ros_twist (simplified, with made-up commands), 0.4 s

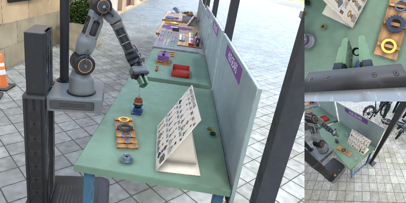R 398 -23 1061, 37 -70 -61, -89 -46 0, 15. Base. Camera 227 -1645 1617, 13 92 -37, 99 -10 11

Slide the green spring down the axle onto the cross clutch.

twist: {linear: {x: -0.049, y: 0.184, z: 0.009}, angular: {x: 0.00, y: -0.01, z: -0.14}}
gripper: {position: 0.012}
cmd_vel: {linear: {x: 0.000, y: 0.000}, angular: {z: 0.000}}
